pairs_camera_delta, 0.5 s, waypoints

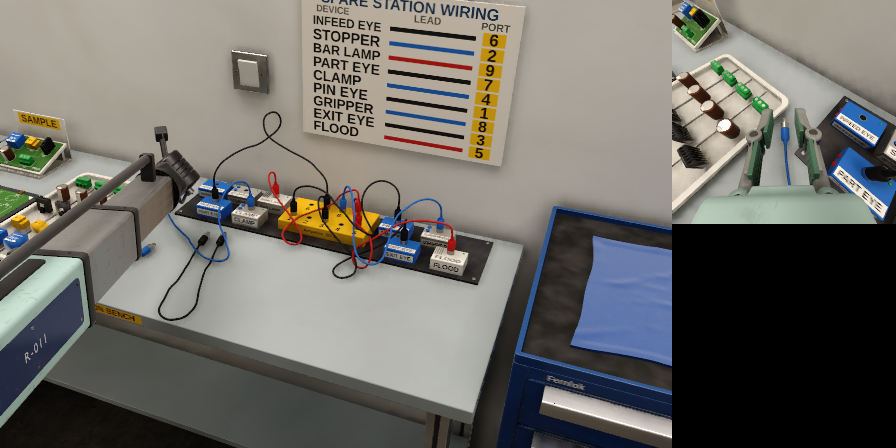R -376 -89 1461, -34 1 94, 92 -19 34, 28. Base. Camera 753, 1 -86 -52

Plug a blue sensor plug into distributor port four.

position x=-1 y=+44 z=+25 rotation rx=-0.5 ry=+0.1 rz=-0.2
